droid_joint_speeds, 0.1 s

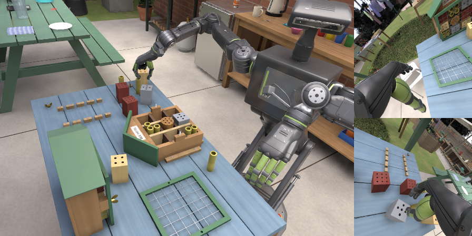R joints 63 116 -68 116 68 -60 59, 309 -591 153, 1 0 -100, 68 -74 1, 31, tips 15 24 124, 23 69 125, 6 70 125, -10 40 67, -22 39 60. L joints 107 45 -84 109 -105 87 -116, 501 164 266, 0 0 -100, -100 0 0, 96, tips 15 12 123, 21 -106 124, 4 -106 125, -13 -107 122, -28 -104 102. Torso joints 360. Base. Camera 1029 317 771, -59 -54 -60, -71 70 8

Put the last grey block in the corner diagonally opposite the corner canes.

[0.00, 0.01, 0.00, 0.01, 0.00, -0.01, 0.01, 0.68, 0.000, 0.000, 0.000, 0.000, 0.000, 0.000, 0.000, 0.000, 0.000, 0.000, 0.000, 0.000, 0.000, 0.000, 0.000, 0.00, 0.01, 0.00, 0.01, 0.00, 0.00, 0.00, 0.00, 0.000, 0.000, 0.000, 0.000, 0.000, 0.000, 0.000, 0.000, 0.000, 0.000, 0.000, 0.000, 0.000, 0.000, 0.000, 0.000, 0.002, 0.008, -0.01]
